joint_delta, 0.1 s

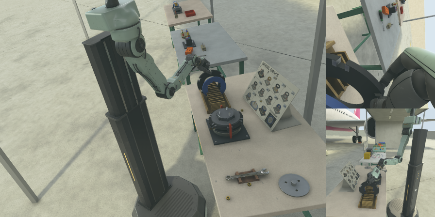R joints -96 21 82 -1 -49 -52, 26 702 215, 44 47 -77, -71 71 3, 6, tips 20 38 148, 21 75 150, 8 52 90, -13 48 80. Torso joints 836. Base. Camera 1037 -761 1156, -61 56 -56, 75 63 -19

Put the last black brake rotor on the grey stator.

R500498483501520500501t500500500i500500500m499500500r500500500 B500500500
